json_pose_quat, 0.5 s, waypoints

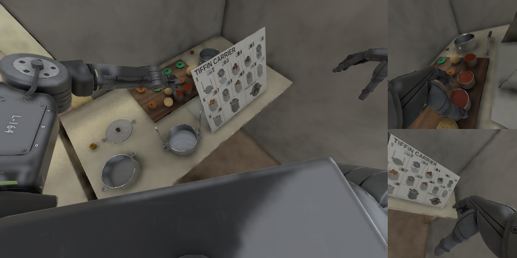R 322 -467 336, 0 0 -100, 100 0 0, 81, tips 13 -11 103, 18 89 104, 3 90 105, -11 90 102, -24 88 86. L 615 -19 75, -6 -31 -95, -98 18 0, 56, tips 13 -2 105, 18 -79 106, 5 -62 102, -8 -34 55, -18 -33 50. Base. Camera 115 -13 614, 45 -8 -89, -17 -98 0
{"right": {"position": [0.322, -0.467, 0.336], "rotation": [0.002, -0.707, -0.707, 0.000], "gripper": 0.081, "thumb": [0.013, -0.011, 0.103], "index": [0.018, 0.089, 0.104], "middle": [0.003, 0.090, 0.105], "ring": [-0.011, 0.090, 0.102], "little": [-0.024, 0.088, 0.086]}, "left": {"position": [0.615, -0.019, 0.075], "rotation": [0.122, 0.632, -0.759, 0.100], "gripper": 0.056, "thumb": [0.013, -0.002, 0.105], "index": [0.018, -0.079, 0.106], "middle": [0.005, -0.062, 0.102], "ring": [-0.008, -0.034, 0.055], "little": [-0.018, -0.033, 0.050]}, "base": [0.000, 0.000, 0.000]}

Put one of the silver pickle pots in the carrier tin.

{"right": {"rotation": [0.001, -0.707, -0.707, 0.000]}, "left": {"position": [0.614, -0.019, 0.075], "rotation": [0.124, 0.632, -0.758, 0.101], "gripper": 0.060, "thumb": [0.013, 0.010, 0.104], "index": [0.013, -0.089, 0.104], "middle": [0.005, -0.036, 0.064]}}
